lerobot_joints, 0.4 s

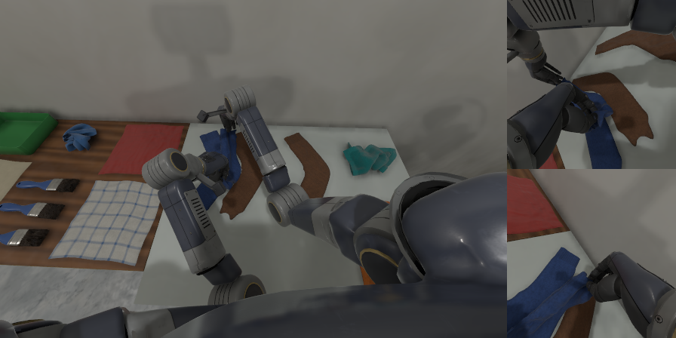R joints -14 41 2 76 -4 -79 4, 624 -80 910, 2 0 -100, 99 13 2, 0, tips 14 46 121, 17 58 126, 3 54 124, -12 50 122, -28 52 109. L joints 98 -42 -104 111 -13 -92 -51, 417 -10 909, 1 -1 -100, -69 72 -2, 0, tips 16 -44 122, 20 -58 126, 4 -56 124, -12 -51 122, -28 -53 110. Torso joints 584. Base. Head -17 57. Camera 100 -21 1432, 52 -16 -84, -29 -96 0
{"right_j1.pos": -14.2, "right_j2.pos": 40.6, "right_j3.pos": 1.5, "right_j4.pos": 75.9, "right_j5.pos": -4.2, "right_j6.pos": -78.6, "right_j7.pos": 4.5, "right_grip.pos": 0, "right_thumb_x.pos": 14.0, "right_thumb_y.pos": 46.2, "right_thumb_z.pos": 121.2, "right_index_x.pos": 16.6, "right_index_y.pos": 58.0, "right_index_z.pos": 125.9, "right_middle_x.pos": 3.3, "right_middle_y.pos": 54.4, "right_middle_z.pos": 124.4, "right_ring_x.pos": -12.3, "right_ring_y.pos": 50.1, "right_ring_z.pos": 122.0, "right_little_x.pos": -27.7, "right_little_y.pos": 52.5, "right_little_z.pos": 108.9, "left_j1.pos": 97.9, "left_j2.pos": -41.5, "left_j3.pos": -103.9, "left_j4.pos": 111.2, "left_j5.pos": -13.4, "left_j6.pos": -92.2, "left_j7.pos": -51.1, "left_grip.pos": 0, "left_thumb_x.pos": 15.8, "left_thumb_y.pos": -44.2, "left_thumb_z.pos": 122.1, "left_index_x.pos": 19.8, "left_index_y.pos": -58.2, "left_index_z.pos": 126.1, "left_middle_x.pos": 4.1, "left_middle_y.pos": -55.7, "left_middle_z.pos": 124.1, "left_ring_x.pos": -12.4, "left_ring_y.pos": -50.7, "left_ring_z.pos": 122.0, "left_little_x.pos": -27.8, "left_little_y.pos": -52.9, "left_little_z.pos": 109.7, "t1.pos": 584.4, "forward.pos": 0.0, "left.pos": 0.0, "turn_left.pos": 0.0, "pan.pos": -17.1, "tilt.pos": 56.9}

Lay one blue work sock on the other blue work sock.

{"right_j1.pos": -15.9, "right_j2.pos": 40.2, "right_j3.pos": 0.9, "right_j4.pos": 71.0, "right_j5.pos": -5.3, "right_j6.pos": -73.3, "right_j7.pos": 7.2, "right_grip.pos": 0, "right_thumb_x.pos": 18.9, "right_thumb_y.pos": 70.2, "right_thumb_z.pos": 108.1, "right_index_x.pos": 19.4, "right_index_y.pos": 37.4, "right_index_z.pos": 117.7, "right_middle_x.pos": 4.3, "right_middle_y.pos": 46.5, "right_middle_z.pos": 120.4, "right_ring_x.pos": -12.4, "right_ring_y.pos": 50.0, "right_ring_z.pos": 122.0, "right_little_x.pos": -27.7, "right_little_y.pos": 52.4, "right_little_z.pos": 108.9, "left_j1.pos": 98.7, "left_j2.pos": -38.1, "left_j3.pos": -99.7, "left_j4.pos": 109.5, "left_j5.pos": -8.6, "left_j6.pos": -89.7, "left_j7.pos": -54.0, "left_grip.pos": 0, "left_thumb_x.pos": 19.5, "left_thumb_y.pos": -70.1, "left_thumb_z.pos": 108.1, "left_index_x.pos": 19.5, "left_index_y.pos": -37.7, "left_index_z.pos": 117.5, "left_middle_x.pos": 4.5, "left_middle_y.pos": -48.8, "left_middle_z.pos": 121.0, "left_ring_x.pos": -12.4, "left_ring_y.pos": -51.4, "left_ring_z.pos": 122.0, "left_little_x.pos": -27.7, "left_little_y.pos": -52.9, "left_little_z.pos": 109.7, "t1.pos": 584.4, "forward.pos": -0.1, "left.pos": 0.0, "turn_left.pos": 0.0, "pan.pos": -17.0, "tilt.pos": 56.9}
